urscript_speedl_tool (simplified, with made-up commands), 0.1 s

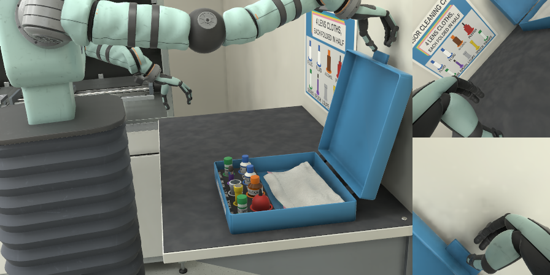R 393 221 1169, 31 95 3, 94 -32 10, 18, tips 13 23 104, 18 55 105, 4 54 105. L -124 458 1603, 18 98 2, -98 18 -10, 59, tips 12 -4 104, 18 -75 105, 3 -75 105. Base. Camera 591, -2 34 94, 100 7 0

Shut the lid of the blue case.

right: speedl(in_tool([0.001, -0.011, 0.029, 0.00, 0.00, 0.00]), a=5)
right: rq_move(184)
right: set_thumb([0.000, 0.000, 0.000])
right: set_index([0.000, 0.000, 0.000])
right: set_middle([0.000, 0.011, 0.010])
left: speedl(in_tool([-0.002, 0.004, -0.002, 0.00, 0.00, 0.00]), a=5)
left: rq_move(67)
left: set_thumb([0.000, 0.000, 0.000])
left: set_index([0.000, 0.000, 0.000])
left: set_middle([0.000, 0.000, 0.000])
set_base([0.000, 0.000, 0.00])
